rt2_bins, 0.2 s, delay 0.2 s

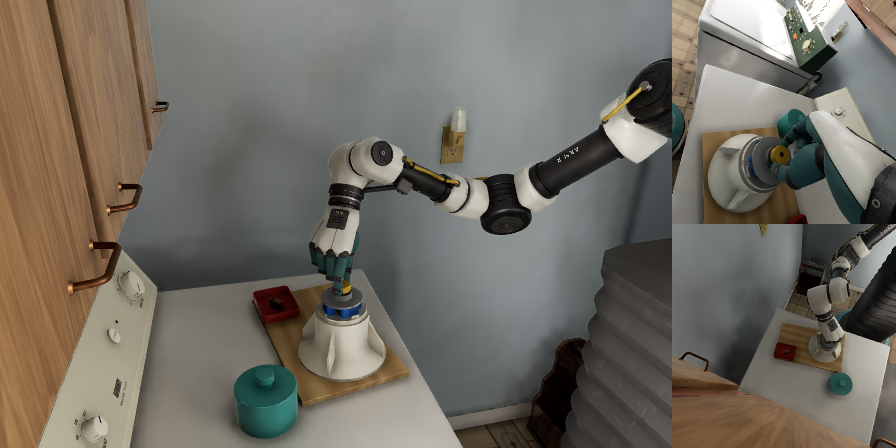R 480 -339 163, 1 0 -100, 54 84 0, 12, tips 15 28 124, 15 66 125, 7 44 67, -10 40 59, -21 40 54. Base. Camera 693 428 634, -23 -88 -40, -97 26 0

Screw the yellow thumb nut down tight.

0 128 128 128 128 128 80 255 128 128 128 128 128 128 128 128 127 128 129 127 128 128 127 128 128 128
